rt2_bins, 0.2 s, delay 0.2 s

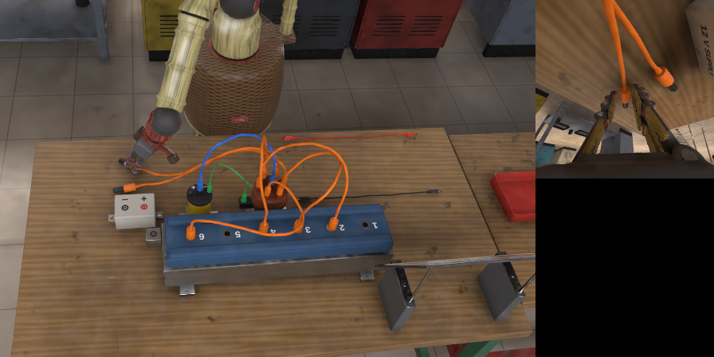R 426 -365 853, -26 -32 -91, 77 -64 0, 30. Base. Camera 1589 -351 2262, -59 21 -78, 20 97 11

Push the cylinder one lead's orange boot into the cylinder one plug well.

0 128 128 125 128 128 128 197 128 128 128
